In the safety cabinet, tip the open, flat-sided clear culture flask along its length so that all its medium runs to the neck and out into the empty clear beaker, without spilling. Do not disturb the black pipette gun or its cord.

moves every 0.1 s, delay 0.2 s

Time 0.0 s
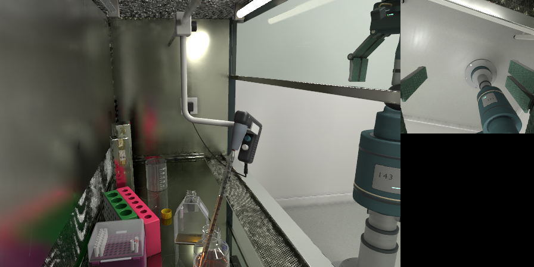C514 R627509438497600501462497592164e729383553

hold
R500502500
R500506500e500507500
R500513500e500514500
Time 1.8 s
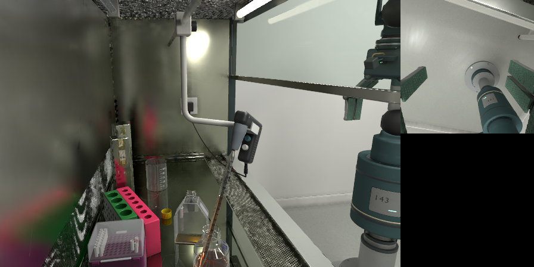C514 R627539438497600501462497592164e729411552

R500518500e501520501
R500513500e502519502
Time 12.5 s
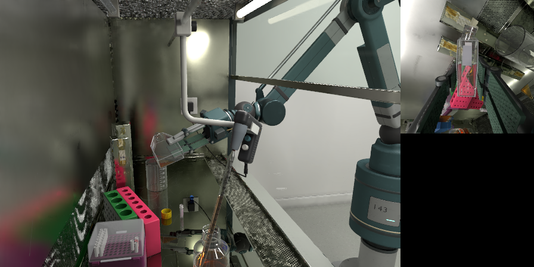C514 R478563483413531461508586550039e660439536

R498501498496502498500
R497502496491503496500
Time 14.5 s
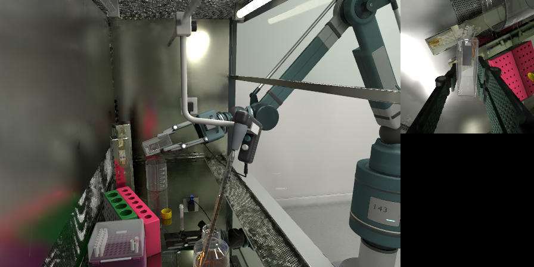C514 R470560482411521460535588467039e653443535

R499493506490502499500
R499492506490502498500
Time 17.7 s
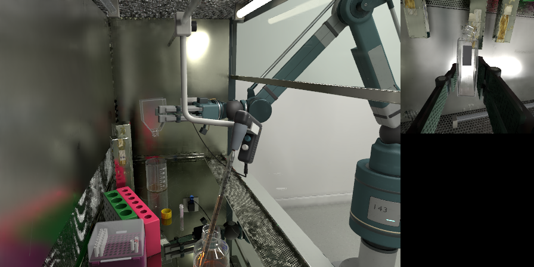C514 R467538506407497463537505407039e655441544

R510498485520499510500
R508502484521499509500
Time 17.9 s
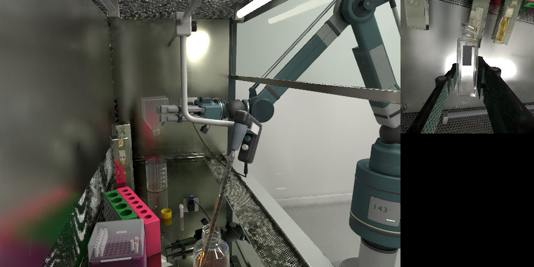C514 R469537504407496463536518408039e657440544

R505506484522498508500
R504508485522498508500
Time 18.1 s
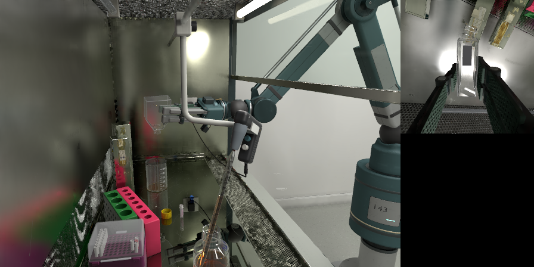C514 R471537500408495462534536413039e658440543

R504510485522498507500
R504511486523498506500
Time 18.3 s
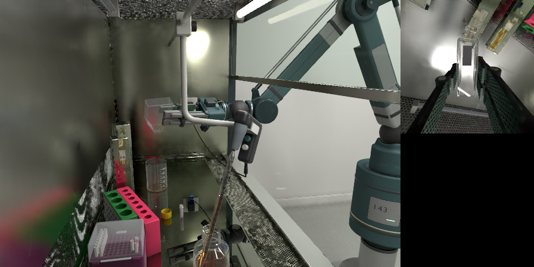C514 R472538497408497460533552421039e658440542

R505511487523498506500
R505511488523498506500
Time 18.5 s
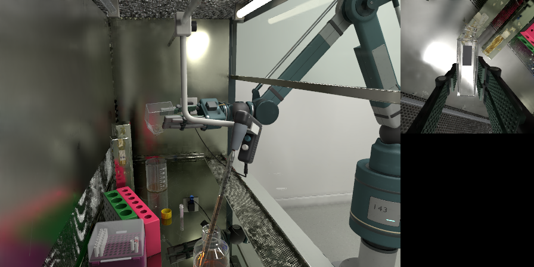C514 R473540493409499459530567432039e658440541

R505512489522498506500
R505512491522498505500
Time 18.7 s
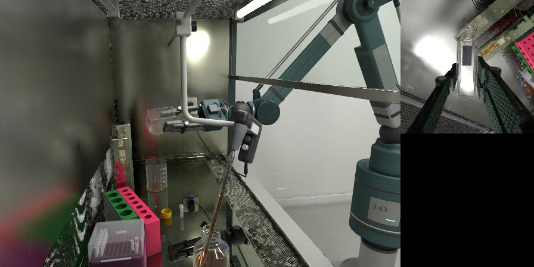C514 R474543490410503457528579446039e658440540

R507511491522497504500
R511510491521497503500
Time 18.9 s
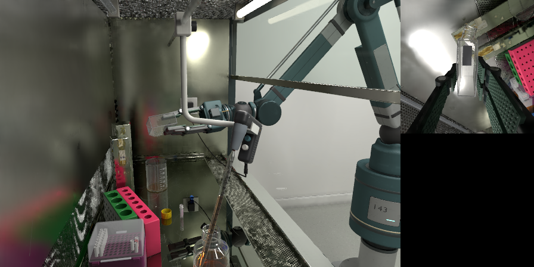C514 R475546488410506457525589461039e658440539

R517510492519497503500
R523508491517497502500
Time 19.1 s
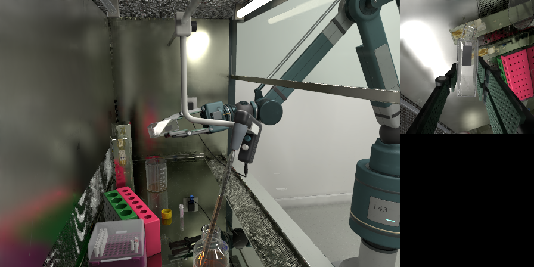C514 R476548486411511457523595477039e660439539

R530506490515498500500
R535505489514498498500
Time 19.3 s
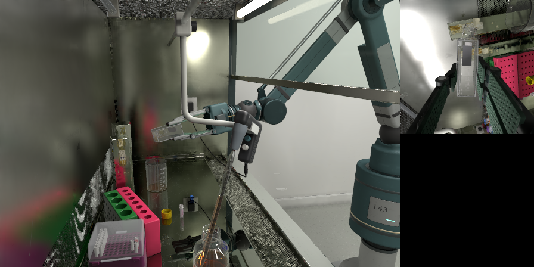C514 R481550484411515457521597491039e662438538

R541503488512498498500
R545502488511499498500
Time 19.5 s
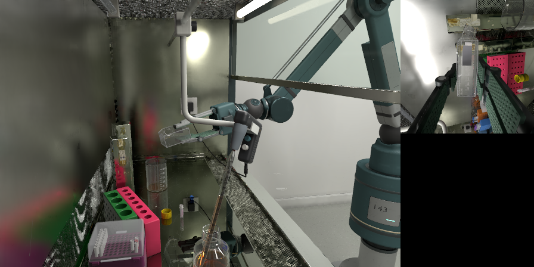C514 R488552481412520458521598503039e667436538

R548500486510500498500
R547499485509500499500
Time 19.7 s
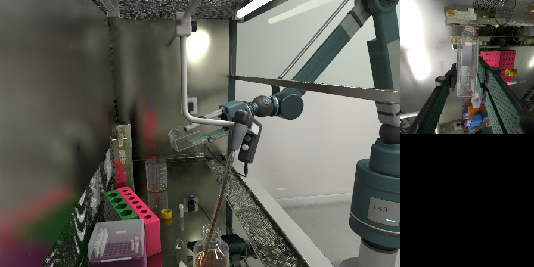C514 R497552478413525459523597511039e675433538

R546498484509500500500
R546497483509500501500
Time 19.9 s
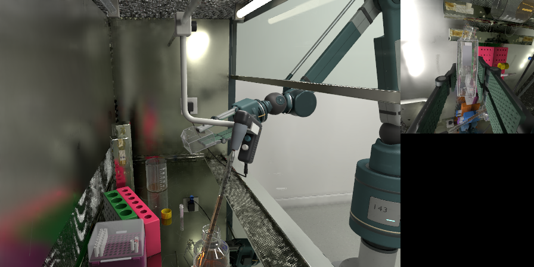C514 R508552475413529461524595519039e684430538

R545497482509500503500
R542497481509500504500
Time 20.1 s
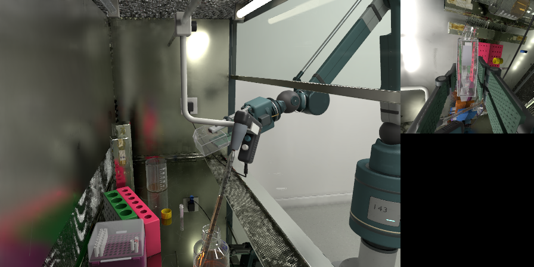C514 R518552471412532464524594525039e693427538

R540498479509499505500
R538500477510499506500
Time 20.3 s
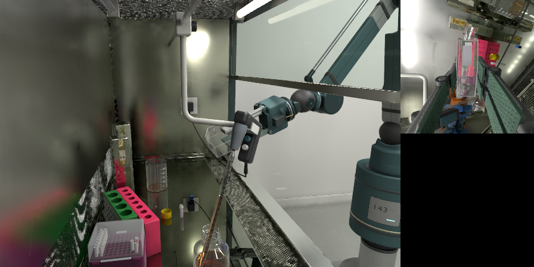C514 R528551467411532467521592532039e701426539

R536505473512499507500
R534510470513499508500
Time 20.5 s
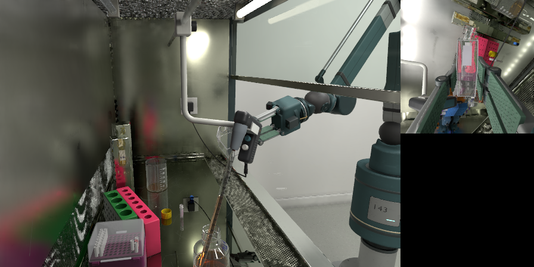C514 R537551462410531470518590539039e706425540

R530518466515498508500
R526524463517498508500
